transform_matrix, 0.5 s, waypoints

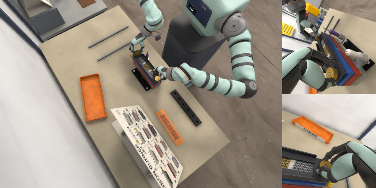R 517 18 152, 12 28 -95, 93 -36 1, 16, tips 22 25 103, 22 54 104, 3 54 103. L 503 213 151, 26 3 -96, -15 99 -1, 18, tips 5 -24 103, 21 -52 103, 4 -57 104. Base. Camera 782 453 940, -18 -26 -95, -85 52 2
right matrix: 0.342 0.933 0.117 0.517 0.889 -0.361 0.281 0.018 0.304 0.008 -0.953 0.152; gripper: 0.016; thumb: 0.022 0.025 0.103; index: 0.022 0.054 0.104; middle: 0.003 0.054 0.103
left matrix: -0.953 -0.150 0.264 0.503 -0.147 0.989 0.033 0.213 -0.266 -0.007 -0.964 0.151; gripper: 0.018; thumb: 0.005 -0.024 0.103; index: 0.021 -0.052 0.103; middle: 0.004 -0.057 0.104
base: 0.000 0.000 0.000

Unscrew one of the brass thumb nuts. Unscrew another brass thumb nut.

right matrix: -0.026 1.000 -0.010 0.517 0.951 0.027 0.309 0.016 0.309 -0.002 -0.951 0.153; gripper: 0.000; thumb: 0.017 0.054 0.090; index: 0.017 0.037 0.098; middle: 0.004 0.047 0.101
left matrix: -0.824 -0.518 0.232 0.505 -0.499 0.855 0.140 0.211 -0.270 -0.001 -0.963 0.152; gripper: 0.004; thumb: 0.021 -0.050 0.093; index: 0.016 -0.038 0.098; middle: 0.004 -0.050 0.101
